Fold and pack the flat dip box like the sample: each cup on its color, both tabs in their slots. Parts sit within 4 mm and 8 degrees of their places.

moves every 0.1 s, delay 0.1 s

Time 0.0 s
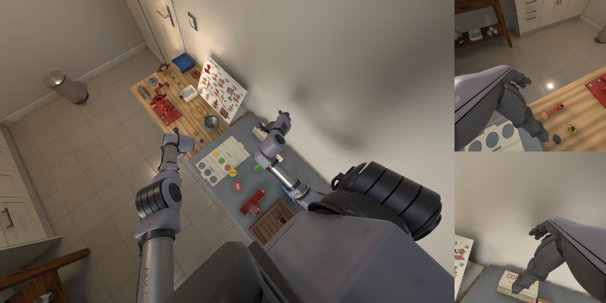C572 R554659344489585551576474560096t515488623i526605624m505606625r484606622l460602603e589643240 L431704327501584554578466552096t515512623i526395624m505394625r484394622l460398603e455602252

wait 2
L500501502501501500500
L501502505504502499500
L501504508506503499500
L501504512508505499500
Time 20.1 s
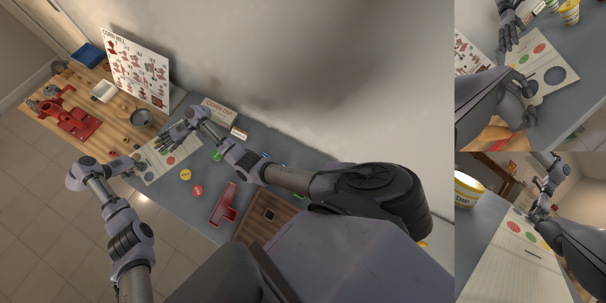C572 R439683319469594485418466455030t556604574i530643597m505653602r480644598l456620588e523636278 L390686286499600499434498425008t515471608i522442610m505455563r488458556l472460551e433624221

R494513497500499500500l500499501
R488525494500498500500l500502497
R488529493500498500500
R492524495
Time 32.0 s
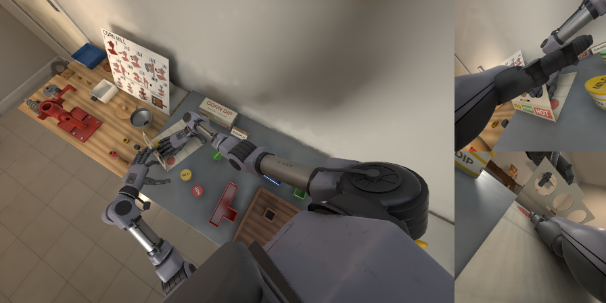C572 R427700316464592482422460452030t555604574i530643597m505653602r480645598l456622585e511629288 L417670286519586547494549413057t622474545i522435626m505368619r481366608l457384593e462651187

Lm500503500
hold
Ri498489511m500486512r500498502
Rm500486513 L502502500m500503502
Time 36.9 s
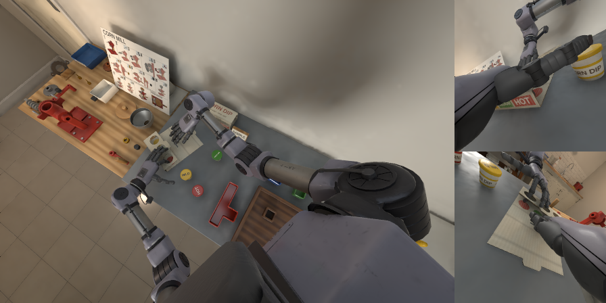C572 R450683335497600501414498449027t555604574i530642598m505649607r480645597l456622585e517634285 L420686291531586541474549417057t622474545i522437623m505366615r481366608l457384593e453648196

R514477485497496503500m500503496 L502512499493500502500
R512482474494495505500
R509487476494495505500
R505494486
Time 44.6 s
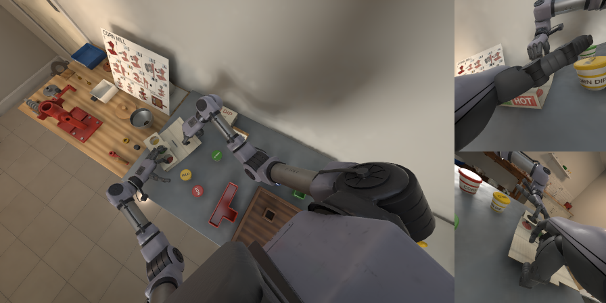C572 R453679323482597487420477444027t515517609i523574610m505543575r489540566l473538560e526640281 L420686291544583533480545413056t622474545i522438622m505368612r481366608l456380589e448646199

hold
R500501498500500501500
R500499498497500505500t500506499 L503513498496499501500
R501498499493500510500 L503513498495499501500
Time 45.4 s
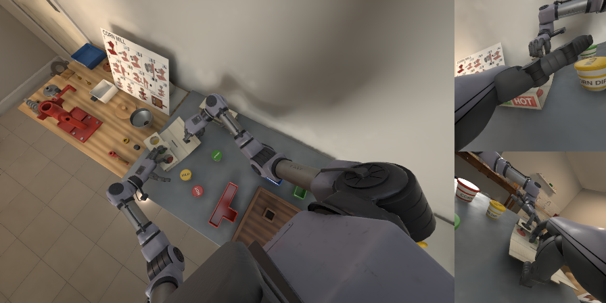C572 R453676323465590475426457448026t515518608i523574610m505543575r489540566l473538560e533641285 L420686291544584532480544412055t622474545i522438622m505369612r481366608l456380588e449646200

R497487496495500508500
R495485493
R492482491t500505500
R490480490499500501500
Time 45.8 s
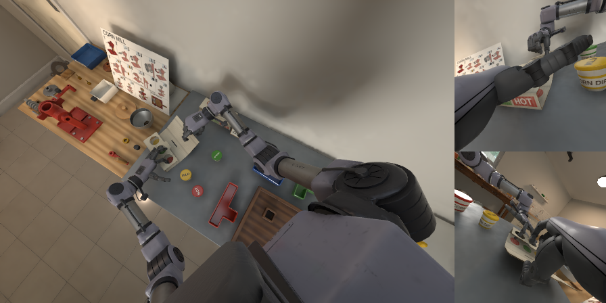C572 R452670322457585470430448451025t516519608i523574610m505543575r489540566l473538560e536641287 L420686291544584532480544412055t622474545i522438622m505369612r481366608l456380588e449646200

R487478487t500504501
R485477486t500501501
R484477485t500496500
R481478483
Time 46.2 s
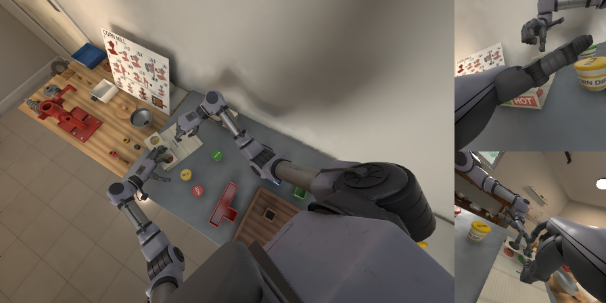C572 R446660317456585469431447451021t516523609i523574610m505543575r489540566l473538560e532642284 L420686291544584532480544412056t622474545i522437622m505368612r481366608l456380588e449646200

R479481481
R480484481
R488491487t500499500
R496497495
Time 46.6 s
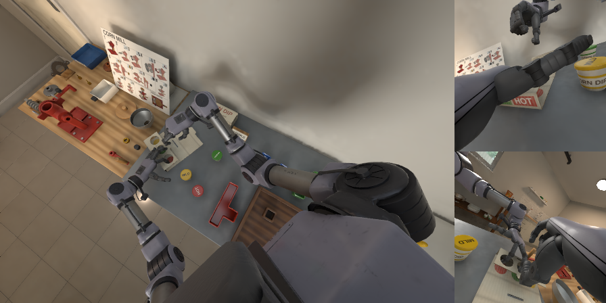C572 R438653310456585469431447451025t516519608i523574610m505543575r489540566l473538560e524640278 L420686291544584532480544412056t622474545i522437622m505368612r481366608l456380588e449646200

hold
hold
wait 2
R502501499
R502502499
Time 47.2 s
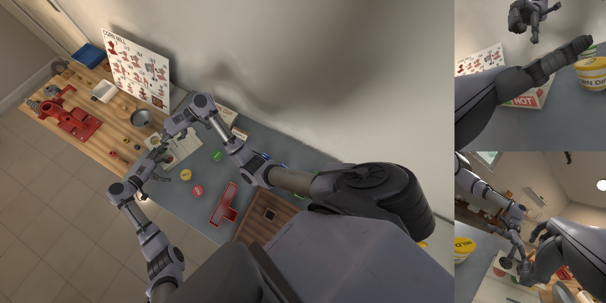C572 R437652310456585469431447451025t516519608i523574610m505543575r489540566l473538560e523640277 L420686291544584532480544412056t622474545i522437622m505368612r481366608l456380588e449646200

hold
hold
hold
R511513508503500495500 L503513497496500500500
R521527517506500491500
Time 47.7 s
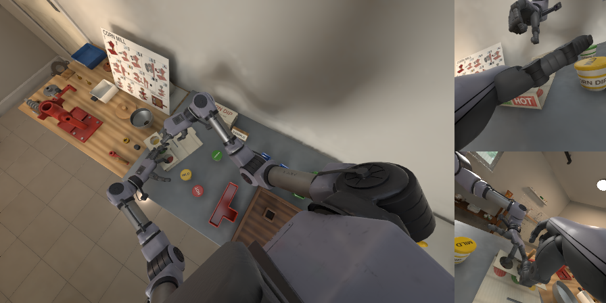C572 R437653309456585469431447451025t516519608i523574610m505543575r489540566l473538560e523640277 L420686291544584532480544412056t622474545i522437622m505368612r481366608l456380588e449646200

R527534522507500489500 L503513498
R526534521507500489500
R524533520508500489500
R522535518508500488500
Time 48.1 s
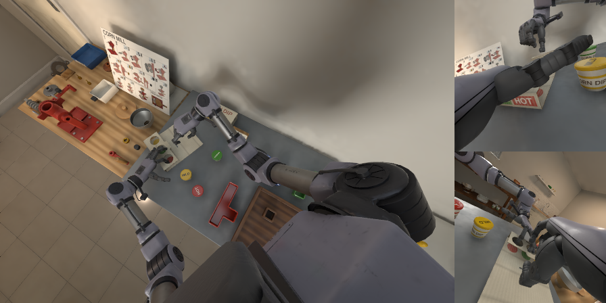C572 R447665318468592477425461447025t516519608i523574610m505543575r489540566l473538560e527641281 L420686291544584531480543412056t622474545i522437622m505368611r481366608l456379587e448646200

R518534514508500489500
R514533510508500489500
R509530506507500491500
R505525503505500493500
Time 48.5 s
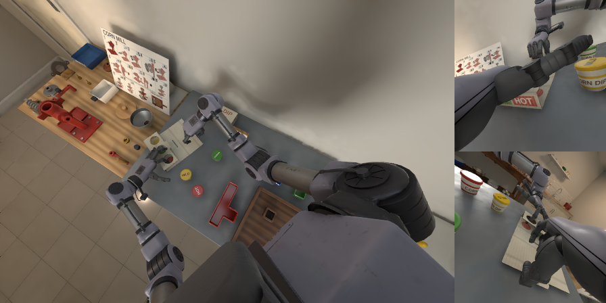C572 R454679325483598488420479444025t516519608i523574610m505543575r489540566l473538560e527640282 L420686291544584531480543412056t622474545i522437622m505368611r481366608l456379587e448646200

R501516500503500496500
R498508497
R497503495
R497500495
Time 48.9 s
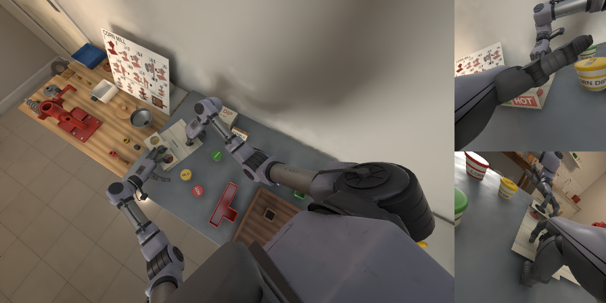C572 R455687325489599492419487443025t516519608i523574610m505543575r489540566l473538560e525640281 L420686291544584531480543412056t622474545i522437622m505368611r481366608l456379587e449646200

R498496496497500503500
R500491498494500508500
R502487500492501512500
R501485499490501515500
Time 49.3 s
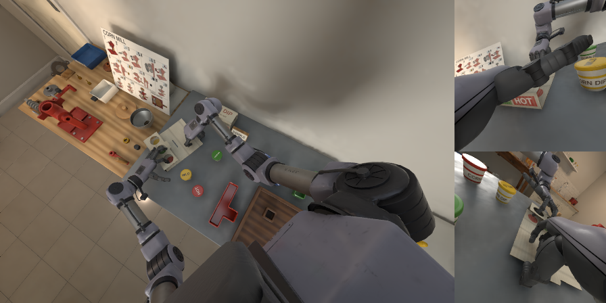C572 R454685324485598489420481444026t516518608i523574610m505543575r489540566l473538560e526640281 L420686291544584531480543412056t622474545i522437622m505368611r481366608l456379587e449646200

R500482498489500516500
R499479497490500515500
R496475494491500513500
R494474492492500510500
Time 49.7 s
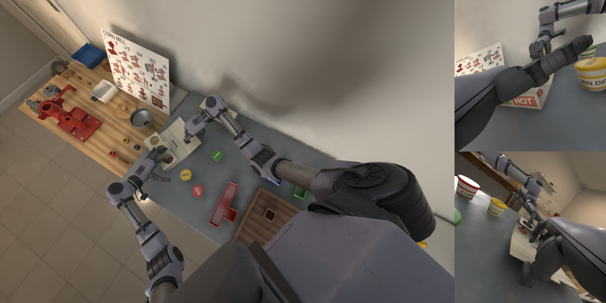C572 R453677323465591476426458448026t516518608i523574610m505543575r489540566l473538560e534641285 L420686291544584531480543412056t622474545i522438622m505368612r481366608l456379587e448646200

R490473490495500507500t500501500
R488476488
R486478486t500502500
R485479485
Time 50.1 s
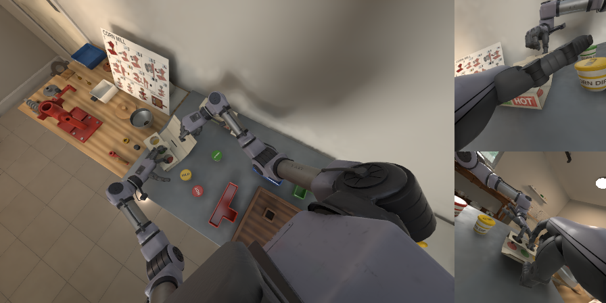C572 R449666320456585470431447452026t515517608i523574610m505543575r489540566l473538560e534642285 L420686291544584531480543412056t622474545i522438622m505369612r481366608l456379587e448646200

R483481484t500502501
R482483483
R480485482t500502501
R481487483
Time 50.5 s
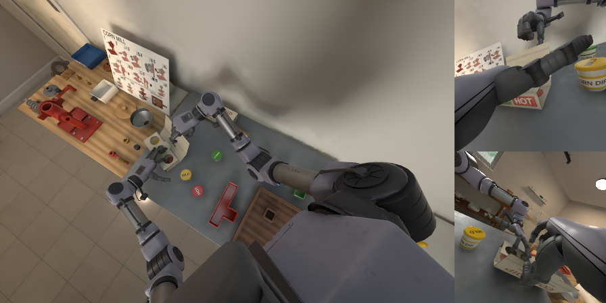C572 R442657314456585470431447452026t515518609i523574610m505543575r489540566l473538560e528642281 L420686291544584531480543412056t622474545i522437622m505369612r481366608l456379587e448646200

R488492489t501502500
R496497495
hold
Rt500501499
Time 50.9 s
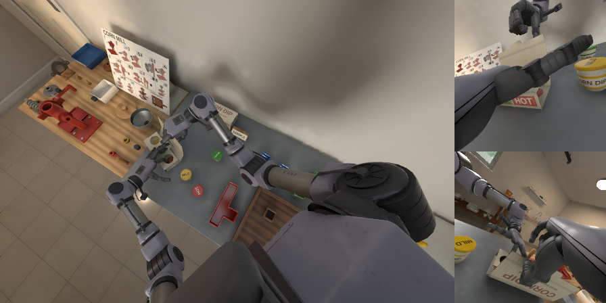C572 R437654310456585470431447452025t515519609i523574610m505543575r489540566l473538560e523641277 L420686291544584531480543412056t622474545i522437622m505368612r481366608l456379587e449646200

R501501499
R500501498t500500499
R498500497
R498500496
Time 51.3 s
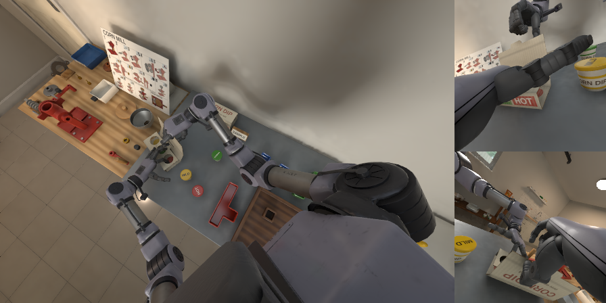C572 R437654309456585470431447452025t515519608i523574610m505543575r489540566l473538560e523641277 L420686291544584531480543412056t622474545i522437622m505368612r481366608l456379587e448646200

R498499496
R498500496
R498500497
R499500498
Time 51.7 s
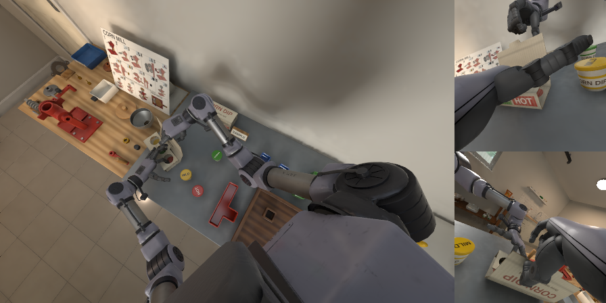C572 R436653308456585470431447452025t515519608i523574610m505543575r489540566l473538560e522640276 L420686291544584531480543412056t622474545i522437622m505368612r481366608l456379587e448646200

R499500498t501500501
R499500498
hold
Rt500501500
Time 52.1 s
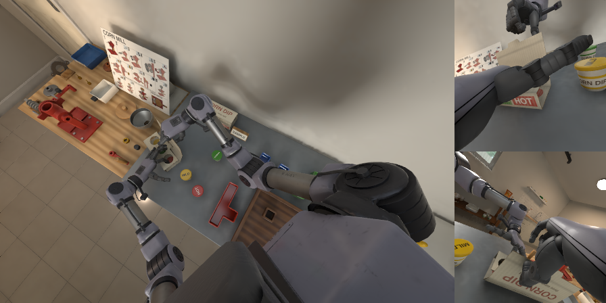C572 R435653308456585470431447452026t516518608i523574610m505543575r489540566l473538560e521640275 L420686291544584531480543412056t622474545i522437622m505368612r481366608l456379587e448646200

R502501499
R507503504
R514506510t500502499
R519510515
R520513516
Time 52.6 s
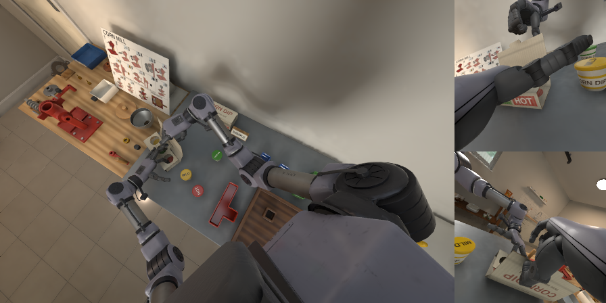C572 R437654309456585470430447452025t516519608i523574610m505543575r489540566l473538560e523641277 L420686291544584531480543412056t622474545i522437622m505368612r481366608l456379587e449646200

R521518517
R523522518
R523524517t500501500
R520521515t500500501
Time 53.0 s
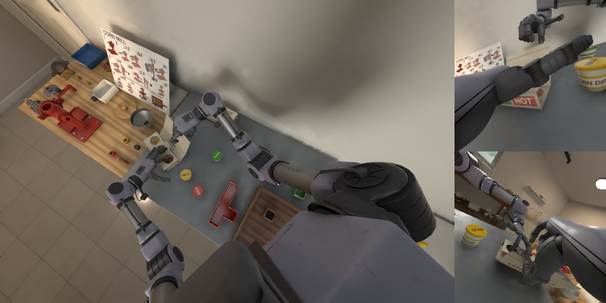C572 R445661317456585470431447452024t516520608i523574610m505543575r489540566l473538560e531642283 L420686291544584531480543412056t622474545i522437622m505368612r481366608l456379587e449646200

R519513514t500499501
R521505515500500498500
R530502513503502493500
R539503509507505488500
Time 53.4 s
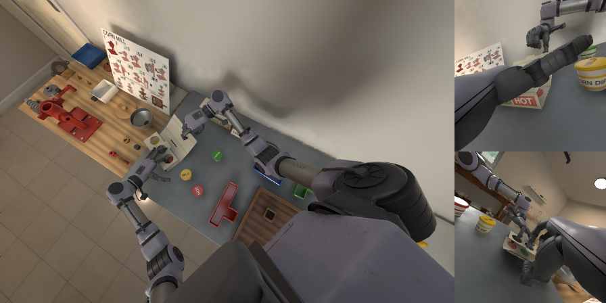C572 R453666323457585470430447452025t516519609i523574610m505543575r489540566l473538560e538641288 L420686291544584531480543412056t622474545i522437622m505368612r481366608l456379587e449646200

R545504506509507485500
R545504506509508485500
R545504507509508484500
R544504507509507484500
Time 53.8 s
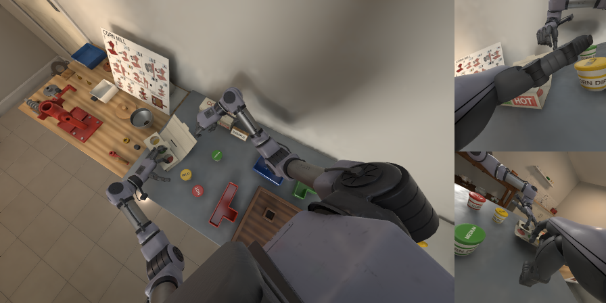C572 R470668328471594483418466454025t516519609i523574610m505543575r489540566l473538560e550645286 L420686291544584531480543412056t622474545i522437622m505368612r481366608l456379587e448646200

R544504507509507484500
R541504506508506486500
R527503504505504491500
hold
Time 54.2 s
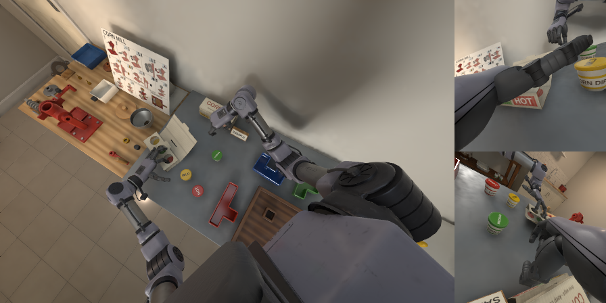C572 R489669331491600498409491460025t516519609i523574610m505543575r489540566l473538560e561646284 L420686291544584531480543412056t622474545i522437622m505368612r481366608l456379587e448646200

hold
R500500499500500499500
hold
hold
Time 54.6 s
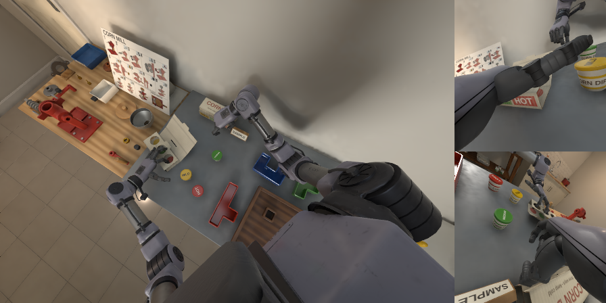C572 R491670332494600499408494461025t516519609i523574610m505543575r489540566l473538560e562646283 L420686291544584531480543412056t622474545i522437622m505368612r481366608l456379587e448646200

Ri500501500
Rt513507503i501507503m500500505r500500501
Rt537527501i502528508m500511531r500499515l500499506
Rt548548489i505553498m500554550r499526547l499507528
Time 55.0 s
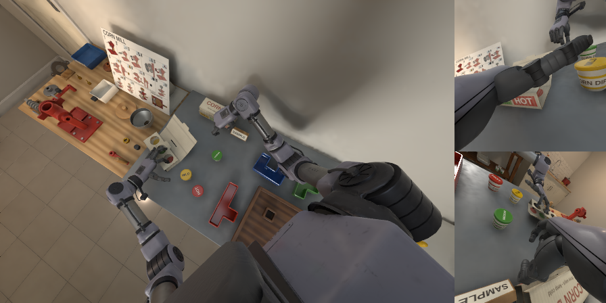C572 R491670332494600500408495461024t524523611i524579612m505543579r489540567l473538560e562646283 L420686291544584531480543412056t622474545i522437622m505368612r481366608l456379587e449646200

Rt534562472i506557483m500597527r494577546l492544543
Rt507558465i504535482m500595492r492597516l484580520
Rt489537476i502514489r493572486
Ri501505496l492536485
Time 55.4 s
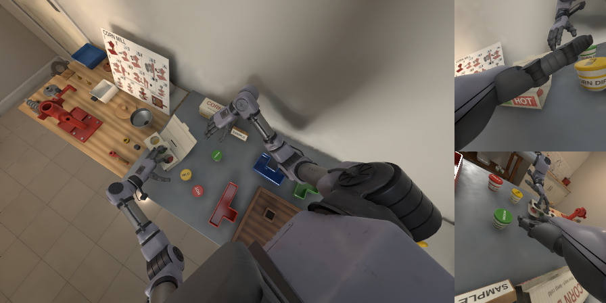C572 R491670332494600499408495461034t569593581i530640600m505644611r482625614l461599602e561646283 L420686291544584531480543412056t622474545i522437622m505368612r481366608l456379587e449646200

Rt491506497m500505495r499510491l498509492
R501504499t495503498i500501499r499506494l499506494
R499522498i500501498
R496540497l499503497
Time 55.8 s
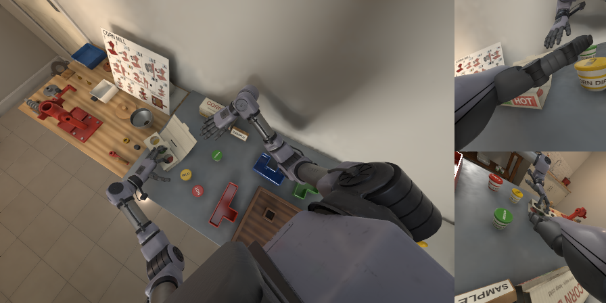C572 R491671332494600500408495461031t556603574i530643597m505654602r480643599l456620587e561647283 L420686291544584531480543412056t622474545i522437622m505368612r481366608l456379587e448646200

R493543495i500500499r500501499
R489536494500500501500i500499501
R482524491499500503500
R475516489498499505500
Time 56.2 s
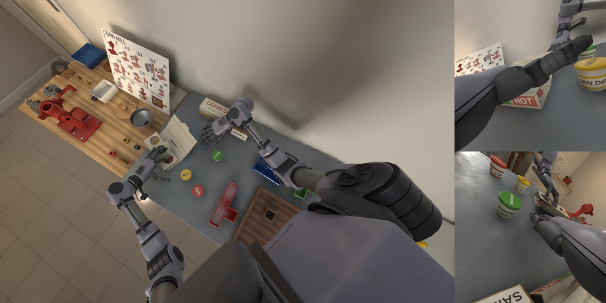C572 R487687330494600499408494461030t555604574i530643597m505654602r480645597l456622586e557649277 L420686291544584531480543412056t622474545i522437622m505368612r481366608l456379587e449646200

R471511488498499506500
R471509488498500505500
R471509487498500505500
R470509487498499506500
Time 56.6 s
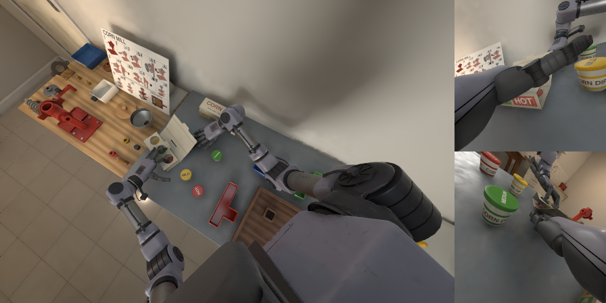C572 R475691325486599495409486461030t555604574i530643597m505654602r480645597l456622586e548649274 L420686291544584531480543412056t622474545i522437622m505368612r481366608l456379587e449646200

R473509488498499506500
R477507490498499505500
R483502491498498504500
R489494494498498504500
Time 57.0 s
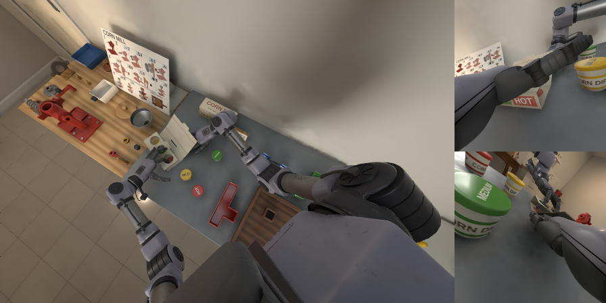C572 R463694320479597492411478460030t555604574i530643597m505654602r480645597l456622586e540648271 L420686291544584531480543412056t622474545i522437622m505368612r481366608l456379587e449646200

R492488495499498503500
R493485495499498503500m500501498
R496489496m500501498
R499496498m500502497
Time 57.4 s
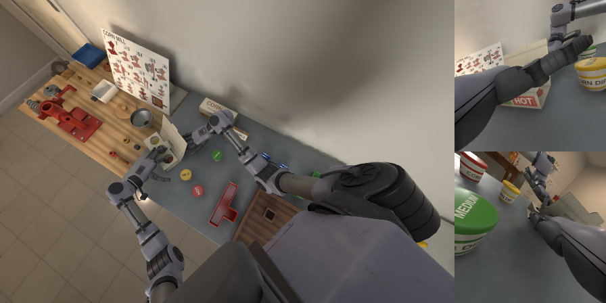C572 R459690318475596490413473458028t555604574i530642598m505650605r480645597l456622586e538648271 L420686291544584531480543412056t622474545i522437622m505368612r481366608l456379587e448646200

R501499499i500501499m500503496
hold
hold
R500500498i500502498 L503513497496499501500
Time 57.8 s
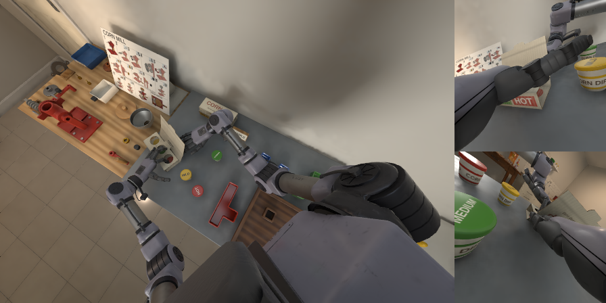C572 R459689318475596490413473458028t555604574i530642598m505650605r480645597l456622586e537648271 L420686291544584531480543412056t622474545i522437622m505368612r481366608l456379587e448646200

R498499498499499501500 L503513498494499501500
R497498497m500504496
R497498498499499502500
hold
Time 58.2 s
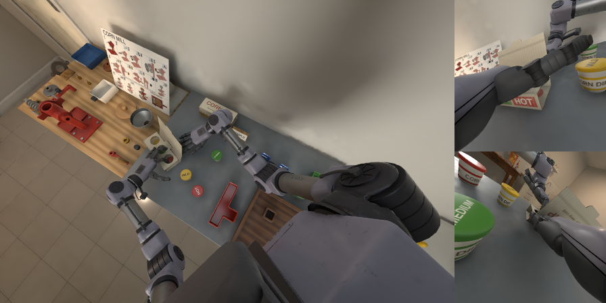C572 R458689318475596489414472457028t555604574i530643597m505651604r480645597l456622586e537647271 L420686291544585529480541411055t622474545i522438622m505369612r481366608l456379587e449645201

R500500499500499501500m500505495
Ri500501499m500505494
Ri500499500m500506493
Ri500499501m500507492
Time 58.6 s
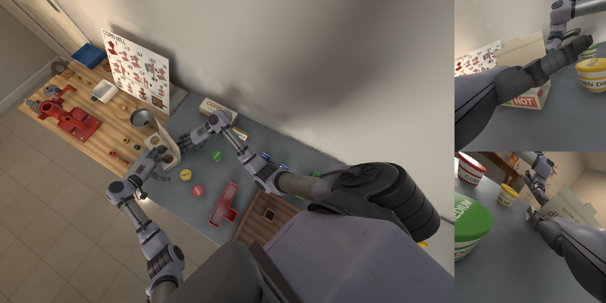C572 R458689318474596489415471457029t555604574i530644596m505651604r480645597l456622586e537647271 L420686291544585529480541411055t622474545i522438622m505369612r481366608l456379587e449645201

R500499498m500506493
R499499498m500505494 L503513497496500500500
R498499497499499501500
R496499497499499502500m500505494
